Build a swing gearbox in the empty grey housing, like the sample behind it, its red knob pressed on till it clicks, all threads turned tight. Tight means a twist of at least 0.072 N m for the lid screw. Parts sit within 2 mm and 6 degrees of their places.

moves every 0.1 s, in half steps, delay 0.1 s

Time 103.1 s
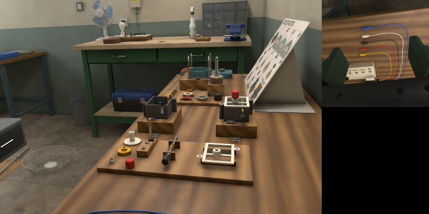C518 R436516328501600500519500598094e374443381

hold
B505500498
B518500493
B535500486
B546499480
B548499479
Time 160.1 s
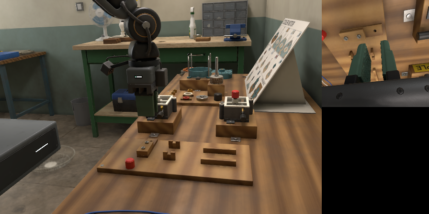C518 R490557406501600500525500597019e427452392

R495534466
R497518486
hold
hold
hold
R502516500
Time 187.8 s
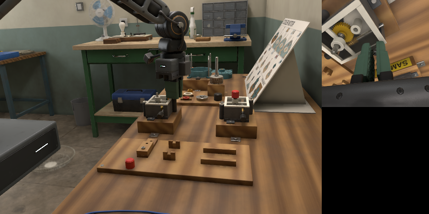C518 R508557448501600500567500574008e441470411

R500500502500624498500
R500500500500624498500
R500500500500624498500
R500500500500624498500
R500500500500618498510
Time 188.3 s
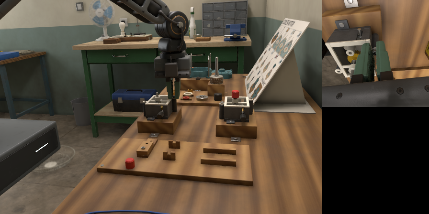C518 R508557448501600500596499472008e441469411

R500500500500576500505
hold
R500500500500504500500
hold
hold
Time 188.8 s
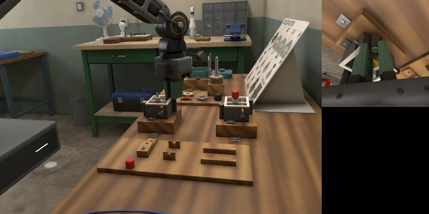C518 R508557448501600500567500425013e441469411

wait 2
R500480500
R500462498500498500506
R496452491500484500500
R491454477500466500500
R482468449500436500500
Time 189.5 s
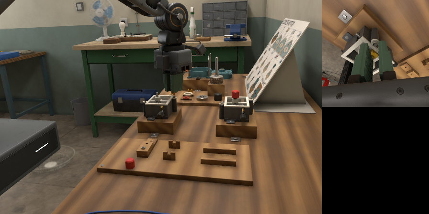C518 R507551447501600500570500429013e439467410

R472486420500412500500
R465504405500400500500
R465512403500398500500
R465520403498396500500
R465524405498394500500
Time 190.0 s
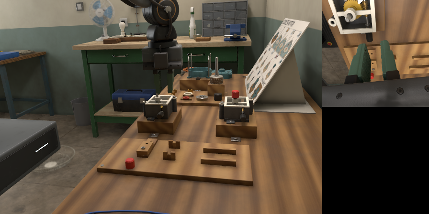C518 R500548427502600501600499496019e431457400

R465528407498394502500
R465532407498396502500
R466536409500398500500
R470538418500404500500
R478536441500424500500
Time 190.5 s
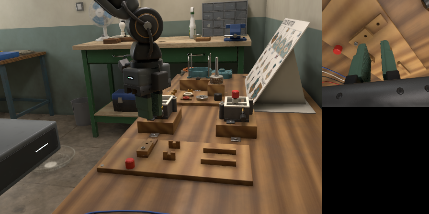C518 R491556403501600500562499579019e427452390

R487530464498448500500
R493518483498472500500
hold
hold
hold
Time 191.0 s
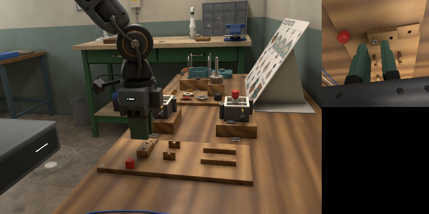C518 R487563393501600500525500597019e428453387

R502516500
R502532500
R500538500
R500532500
R500518500
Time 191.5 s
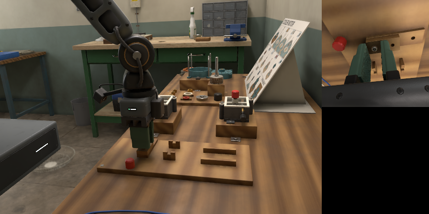C518 R488568393501600500525500597019e432455387

R500506500
hold
R500500500500500500481
hold
hold
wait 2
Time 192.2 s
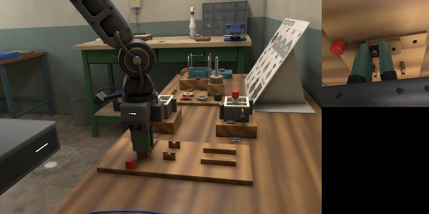C518 R488570393501600500525500597010e433456388

hold
hold
hold
R500482502502492500500
R499462506500478500500
R501448524500446500500
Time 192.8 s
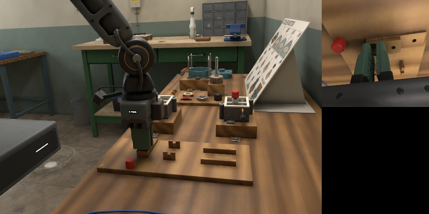C518 R488568393501600500521499598008e432455387

R500450543500414500500
R499458559500398500500
R497466568500394500500
R498474572500392500500
R500476571500392500500
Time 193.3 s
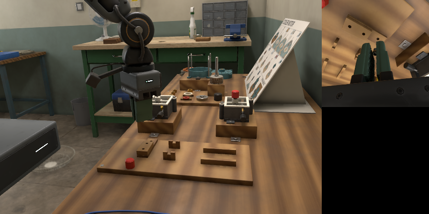C518 R487557407501600500443501582008e425451391

R498480574500394500500
R499484576500394500500
R499488576500394502500
R499492576500392500500
R499496576500392500500
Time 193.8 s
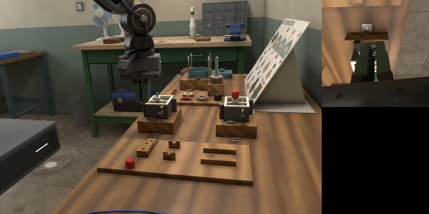C518 R487552427501600500400501499008e424452398

R498502572500398500500
R498512553500418502500
R499518535502442500500
R499514516502470500500
R501504506500490500500
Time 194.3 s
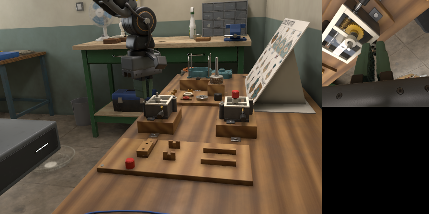C518 R486554441501600501426501432008e427456405

R500500500500498500500
hold
R500500498
hold
hold
R502500500
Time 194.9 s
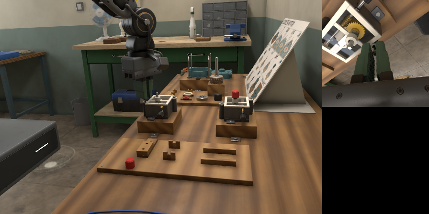C518 R487555441501600501428501431008e427456406

R504502499
R502502500500502502500
hold
R500500500500500500500
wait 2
R500502500
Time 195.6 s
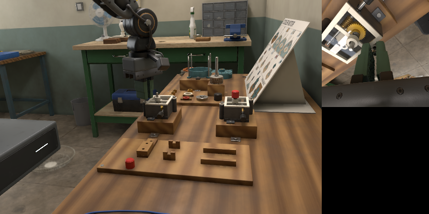C518 R487555441500600501427501431008e428456406

hold
R500504500
R500506500
R500508500
R500508500
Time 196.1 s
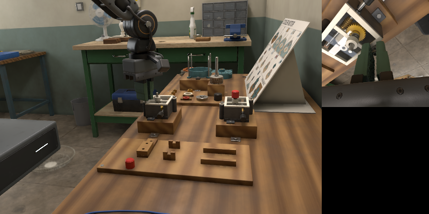C518 R487556442500600501427501431008e428457406

R498506500
R500506500
hold
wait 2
R500506500500548500500
R500506500500594500500
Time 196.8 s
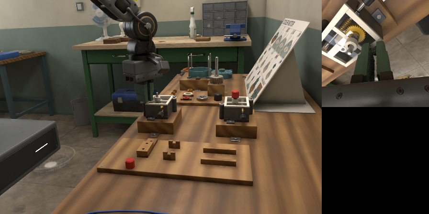C518 R487557442500600501427501431008e429457406

R500506502500616500500
R500506502498618500500
R500506502498620500500
R500506502500620500500
R500504502500620500500
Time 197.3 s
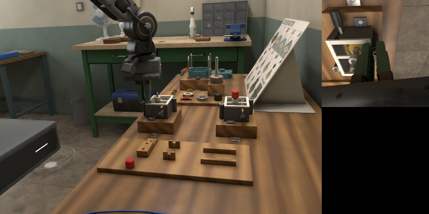C518 R487557442501600500400501510008e429457406

R501504504500618500500
R503504504500618500500
R503504504502620500500
R503504504500620498500
R503504504500620498500
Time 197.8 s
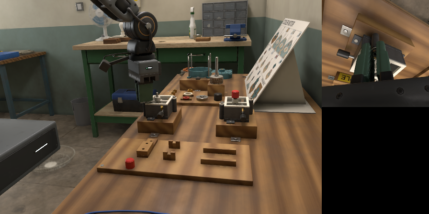C518 R487557442500600500471500596008e429457407

R504504501500620498500
R504504501502620500500
R504502501502620500500
R504502501500618498500
R504502501500618498500
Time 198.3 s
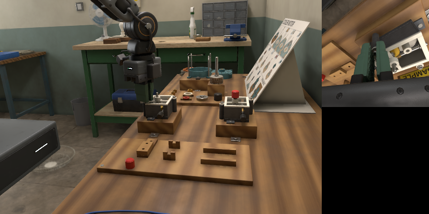C518 R487557442500600500562500578008e429457406

R504502501500620498500
R504502499500620498500
R504502499500620498500
R504502499500620498500
R502502500500612498510
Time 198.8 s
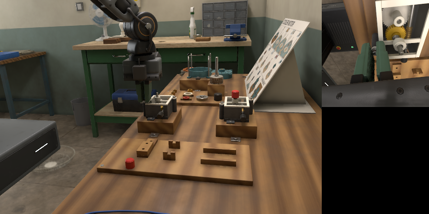C518 R487557442500600500596500473008e429457406

R502502500500572500505
R502502500500528500500
hold
hold
R502500500
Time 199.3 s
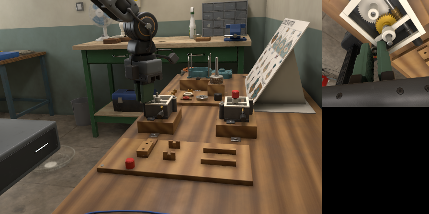C518 R487557442500600501569500427013e429457406

R500498500500492500500
R500500500500450500500
R500500500500404500500
R500500500500382500500
R500500500500376500500
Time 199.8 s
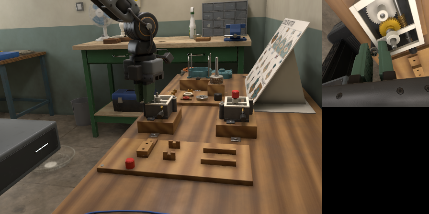C518 R487557442500600500589500455013e429457406

R500500500502376500500
R500500502502376500500
R500500502500376500500
R500500500500376500500
R500500500500376500500
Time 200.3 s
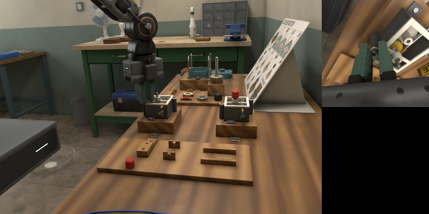C518 R487557442501600501579499561013e429457407

R500500500500378500500
R498500500500376500500
R498500500500376500500
R500500500500376500500
R500500500500376500500
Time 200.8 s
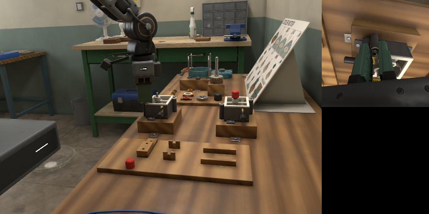C518 R487557442501600501479500598013e429457407

R500500498500376500500
R498498498500376500500
R500498500500376500500
R500500500500376500500
R500500498500376500500
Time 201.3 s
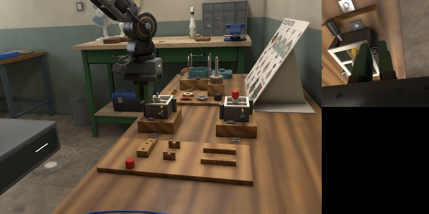C518 R487557442501600501403500523013e429457406

R500500498500376500500
R500500498500376500500
R500500500500376500500
R502500500500376500500
R502500500500376500500
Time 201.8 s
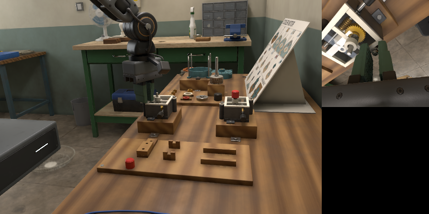C518 R487557442500600501437501422013e429457406

R502500498500376500500
R500500498500384500487
R500500500500426500500
hold
R500500500500496500500
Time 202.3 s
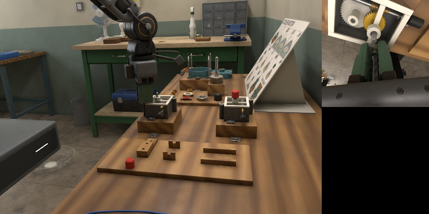C518 R487557442501600500530500405010e429457406

hold
hold
R500500498500550500500
R500500498500600500500
R500500498500622500500
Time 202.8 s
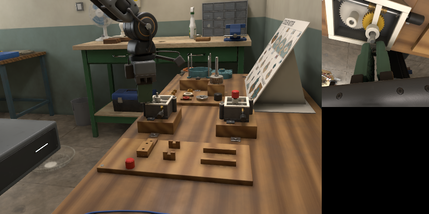C518 R487557442500600501509500400008e429457406

R498500498500624500500
R498500500500624500500
R498500500498624500500
R498500500500624500500
R498500502500624500500
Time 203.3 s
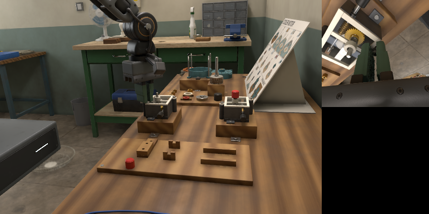C518 R487557441501600500414501449008e429457406

R498500502500624500500
R498500502500624500500
R501500504500624500500
R501498504500624500500
R501498504500624500500
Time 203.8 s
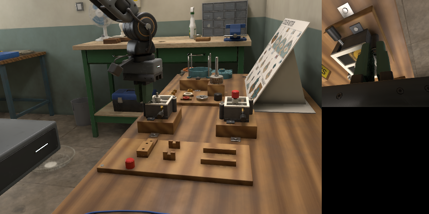C518 R487557441500600500417500555008e429457406

R503498504502624500500
R503498504502624498500
R503498504500624498500
R503498504500624500500
R505498503502624500500
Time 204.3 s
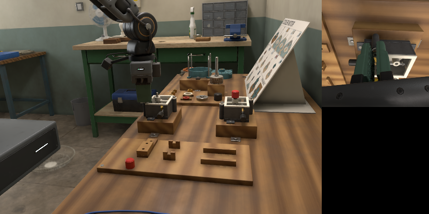C518 R487557442500600500514500599008e429457407

R505498503502624498500
R504498501500624498500
R504498501500624498500
R504498501500624498500
R504498499500624498500
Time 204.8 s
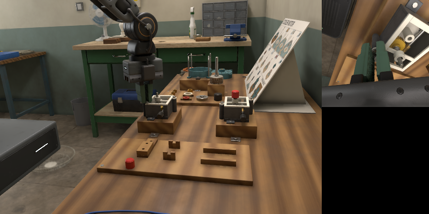C518 R487557442500600500595500530008e429457407

R504498499500624498500
R504498499500624498500
R502498500500616498510
R502498498500574498505
R502498498500528500500
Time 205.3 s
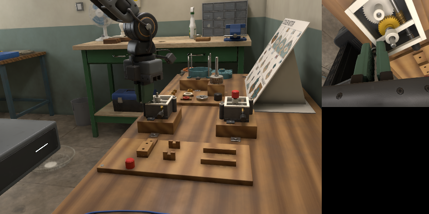C518 R487557442500600501572500431008e429457407

hold
hold
hold
R500500502500492500500
R500500502500450500500
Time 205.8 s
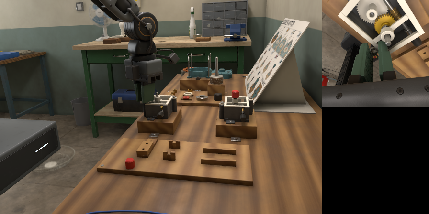C518 R487557441500600501569500428013e429457406

R500500500500404500500
R500500500500380500500
R500500500500376500500
R500500502500376500500
R500500502502376500500
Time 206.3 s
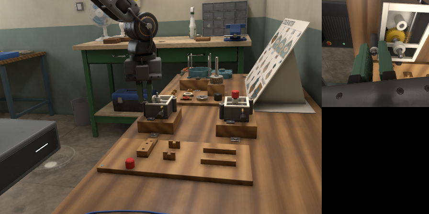C518 R487557442500600500600500510013e429457407

R500500500502376500500
R500500500500376500500
R500500500500376500500
R498500500500376500500
R500500500500376500500
